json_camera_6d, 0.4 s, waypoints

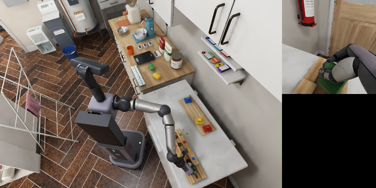R 366 499 1030, 73 19 66, 33 75 -58, 1, tips 15 29 103, 14 47 105, 5 38 52, -8 36 47. Base. Camera 1267, -12 -56 -82
{"arm": {"position": [0.366, 0.499, 1.030], "rotation": [0.603, -0.637, -0.481, 0.328, 0.747, -0.578], "gripper": 0.001, "thumb": [0.015, 0.029, 0.103], "index": [0.014, 0.047, 0.105], "middle": [0.005, 0.038, 0.052], "ring": [-0.008, 0.036, 0.047]}, "base": [0.000, 0.000, 0.000]}

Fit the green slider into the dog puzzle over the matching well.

{"arm": {"position": [0.374, 0.504, 1.028], "rotation": [0.494, -0.715, -0.495, 0.506, 0.699, -0.505], "gripper": 0.000, "thumb": [0.015, 0.038, 0.101], "index": [0.015, 0.040, 0.102], "middle": [0.005, 0.038, 0.053], "ring": [-0.008, 0.035, 0.048]}, "base": [0.000, 0.000, 0.000]}
